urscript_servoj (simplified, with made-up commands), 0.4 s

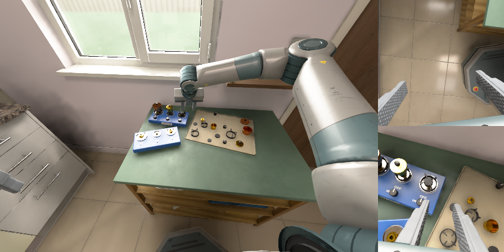R joints 106 26 -108 104 -110 74 90, 709 -106 940, 50 -6 -86, -13 -99 0, 44. L joints 0 88 31 133 111 -113 47, 331 466 1025, 0 0 -100, 0 -100 0, 128. Torso joints 624. Base. Head -10 43. Camera 136 -12 1353, 71 -12 -69, -17 -99 0
right: servoj([1.8488, 0.4536, -1.8855, 1.8167, -1.9212, 1.2879, 1.5786])
right: rq_move(167)
left: servoj([-0.0033, 1.5416, 0.5405, 2.3275, 1.9376, -1.9727, 0.8246])
left: rq_move(0)
set_torso([0.624])
set_base([0.000, 0.000, 0.0000])
set_head([-0.1675, 0.7564])

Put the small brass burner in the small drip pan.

right: servoj([1.7558, 0.6745, -1.9698, 1.8545, -2.2327, 1.0355, 1.4158])
left: servoj([-0.0037, 1.5395, 0.5399, 2.3273, 1.9347, -1.9738, 0.8234])
set_base([0.000, 0.000, 0.0004])
